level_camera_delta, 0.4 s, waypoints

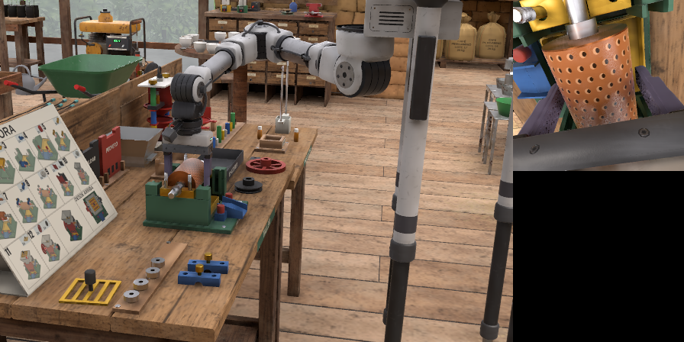R -152 511 1530, 0 100 1, -98 -1 18, 82. Base. Camera 1399, 1 30 95, 100 -2 0

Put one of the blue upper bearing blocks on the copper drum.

R501442493 B500500500
